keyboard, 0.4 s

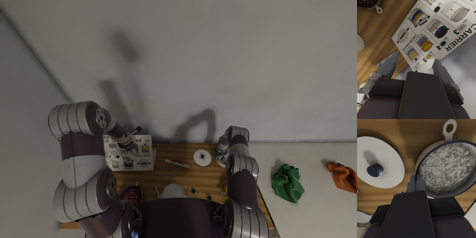R 314 905 481, 0 100 -1, 99 0 12, 5. L -293 641 419, -8 95 30, -54 -29 79, 94. Base. Camera 954, 0 70 72, 100 0 0

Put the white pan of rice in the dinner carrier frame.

R> a10 r20 s3 q3 x4 L> d1
